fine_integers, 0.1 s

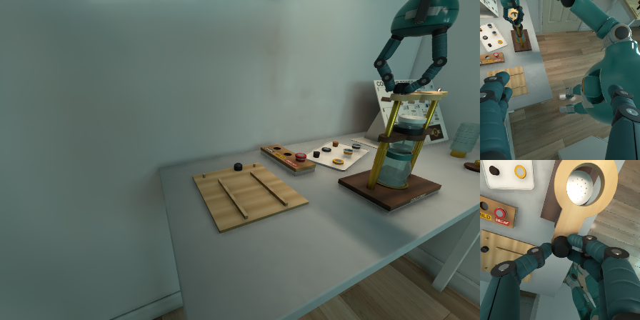R 574 -407 1031, 0 0 -100, -78 -63 0, 17, tips 0 -18 145, 12 18 146, -12 16 146. L 380 85 1382, -16 -67 -72, -98 5 17, 126, tips 0 75 145, 12 -74 147, -12 -74 147. Base. Head -9 24. Camera 199 -14 1053, 90 -14 -41, -15 -99 0
57391,-40675,103084,-28355,13511,34,1736,0,-1763,14484,1151,1754,14603,-1152,1611,14577,37985,8527,138153,17343,-17155,5124,12610,0,7514,14545,1151,-7409,14653,-1152,-7409,14653,0,0,0,-1502,4195

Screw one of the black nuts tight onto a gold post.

57340,-40681,103191,-29037,11958,37,2140,0,-2024,14481,1152,2002,14598,-1152,1865,14576,37970,8521,138144,17344,-17152,5117,12610,0,7516,14544,1151,-7410,14652,-1152,-7410,14652,2,-3,-2,-1504,4195
